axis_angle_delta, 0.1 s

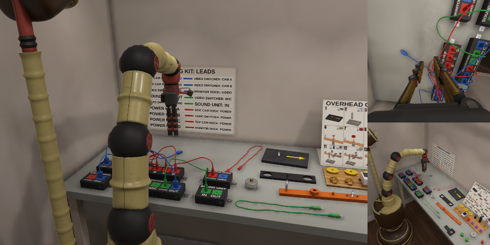R 611 147 1000, -1 0 -100, -94 -33 1, 29. Base. Camera -564 -446 1489, 86 40 -33, 41 -91 -4

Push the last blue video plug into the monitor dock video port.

position: 4.4 1.9 -0.4; rotation: 0.01 -0.04 1.00 16.5
